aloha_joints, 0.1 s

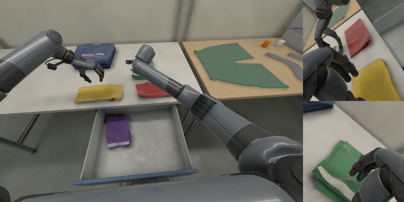R joints 57 14 -45 67 16 -70 53, 739 -5 899, 9 1 -100, 100 -2 9, 53, tips 17 11 124, 27 80 125, 6 81 125, -16 81 121. L joints 57 65 -46 80 113 -75 -58, 627 262 946, 0 -3 -100, -19 98 -3, 42, tips 17 -18 124, 26 -76 125, 6 -76 125, -15 -76 121. Torso joints 617. Base. Head -5 52. Camera 125 -6 1365, 61 -5 -79, -9 -100 0
[0.997, 1.126, -0.799, 1.396, 1.976, -1.306, -1.004, 0.44, 0.017, -0.018, 0.124, 0.026, -0.076, 0.125, 0.006, -0.076, 0.125, -0.015, -0.076, 0.121, 0.988, 0.239, -0.782, 1.166, 0.287, -1.226, 0.930, 0.55, 0.017, 0.011, 0.124, 0.027, 0.080, 0.125, 0.006, 0.081, 0.125, -0.016, 0.081, 0.121, 0.617, 0.000, 0.000, 0.000, -0.086, 0.908]

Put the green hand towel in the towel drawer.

[0.997, 1.126, -0.799, 1.395, 1.976, -1.307, -1.005, 0.44, 0.017, -0.018, 0.124, 0.026, -0.076, 0.125, 0.006, -0.076, 0.125, -0.016, -0.076, 0.121, 0.987, 0.224, -0.795, 1.116, 0.265, -1.181, 0.953, 0.48, 0.017, 0.015, 0.124, 0.027, 0.077, 0.125, 0.006, 0.077, 0.125, -0.016, 0.077, 0.121, 0.617, 0.000, 0.000, 0.000, -0.086, 0.908]
